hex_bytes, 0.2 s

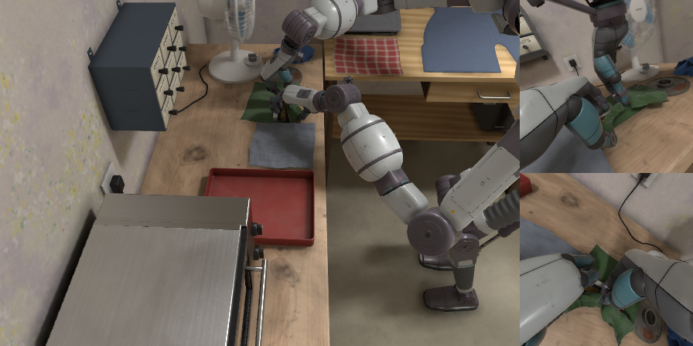R 37 985 1254, 28 96 -4, -95 28 15, 0, tips 18 47 154, 26 62 154, 6 61 155. L 57 1000 1188, -23 90 36, 88 35 -32, 56, tips 21 -20 154, 30 -96 155, 6 -96 154. Base. Camera 1855, -3 74 67, 100 4 0

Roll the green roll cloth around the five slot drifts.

800800800800800800FFF8008008008008008008008008008137ED7FC8008008009898017E9800800822800800823800800800800
